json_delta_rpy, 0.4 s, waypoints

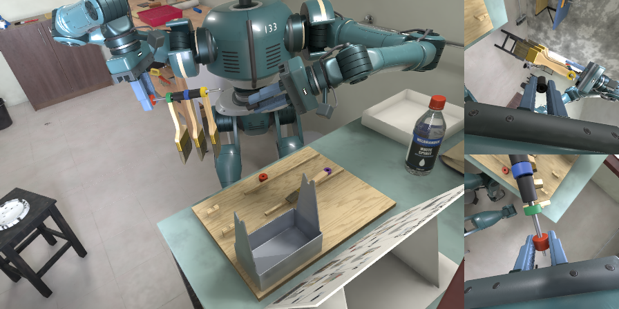R 417 -254 1115, 5 13 -99, 98 -21 2, 23. L 449 -16 1093, -13 -93 -35, 11 -36 93, 17. Base. Camera 1069 -49 1433, -79 -5 -61, 4 99 -13

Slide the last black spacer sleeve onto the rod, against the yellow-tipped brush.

{"right": {"position": {"x": -0.1, "y": 0.1, "z": 0.6}, "rotation": {"roll": 0.3, "pitch": -0.1, "yaw": 0.0}, "grip": 0.00}, "left": {"position": {"x": 17.5, "y": -32.9, "z": 51.6}, "rotation": {"roll": -13.5, "pitch": -1.9, "yaw": -4.8}, "grip": 0.01}, "base": {"forward": -0.1, "left": -0.1, "turn_left": 0.0}}
